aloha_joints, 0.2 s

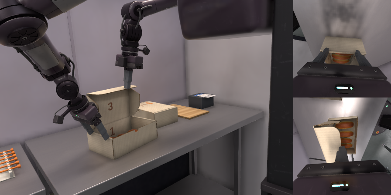R joints 96 16 -106 94 -67 0 74, 480 9 242, 11 12 -99, -99 -6 -12, 0. L joints 54 49 -81 85 -55 1 30, 475 172 89, 3 -43 -90, 100 5 0, 88. Torso joints 931. Base. Camera -213 564 367, 71 -67 -20, -70 -71 -7
[0.948, 0.861, -1.413, 1.482, -0.955, 0.023, 0.528, 0.80, 1.673, 0.279, -1.857, 1.641, -1.165, -0.007, 1.295, 0.00, 0.931, 0.000, 0.000, 0.000]

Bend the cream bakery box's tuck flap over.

[0.944, 0.847, -1.422, 1.466, -0.954, 0.018, 0.519, 0.80, 1.781, 0.144, -1.911, 1.436, -1.241, 0.251, 1.246, 0.00, 0.929, 0.000, 0.000, 0.000]
